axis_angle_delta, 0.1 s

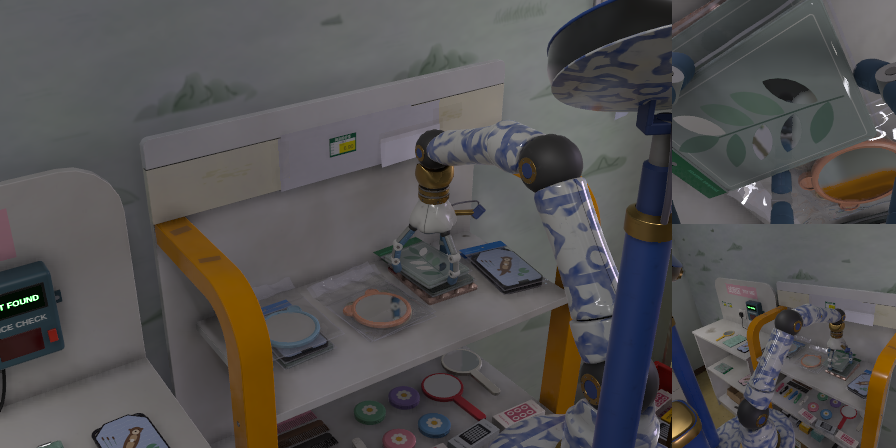R 575 -48 59, 0 -1 -100, -52 85 -1, 116, tips 0 -71 147, 53 28 148, -59 31 147. Base. Camera -607 900 950, 75 -46 -47, -53 -85 -2

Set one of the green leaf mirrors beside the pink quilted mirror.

position: 0.7 -2.5 -1.2; rotation: -0.74 -0.63 -0.22 0.4; gripper: 10.1; thumb: 0.0 1.4 0.2; index: -0.5 -0.6 0.0; middle: 1.1 -1.3 0.1
base: 0.0 0.0 0.0
